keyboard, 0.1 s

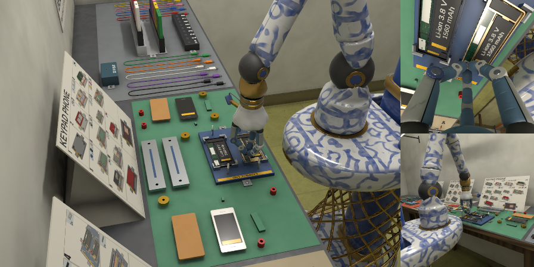R 124 715 843, 1 100 0, 100 0 9, 4, tips 0 -9 147, 9 5 147, -9 5 147. Base. Camera 768, -1 62 79, 100 1 0

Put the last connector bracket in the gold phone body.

> d1 f2 w3 q3 x3
